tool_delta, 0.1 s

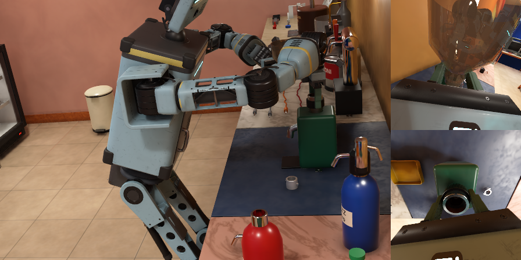R 328 655 1716, -1 100 1, 4 1 -100, 58. L 268 583 1889, 31 0 -95, -95 -2 -31, 44. Base. Camera 889, -5 38 92, 99 13 0

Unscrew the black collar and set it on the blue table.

R500500500501501445490 L500500500500500500495 B500500500
